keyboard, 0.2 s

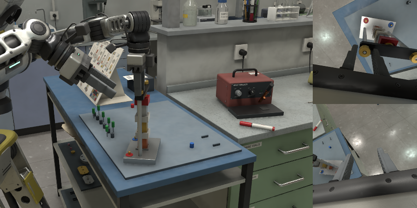R -110 263 826, 78 62 8, 11 0 -99, 55. L -52 345 1069, 0 100 0, 19 0 98, 33. Base. Camera 607, 0 34 94, 100 0 0

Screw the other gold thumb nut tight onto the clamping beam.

L> q23
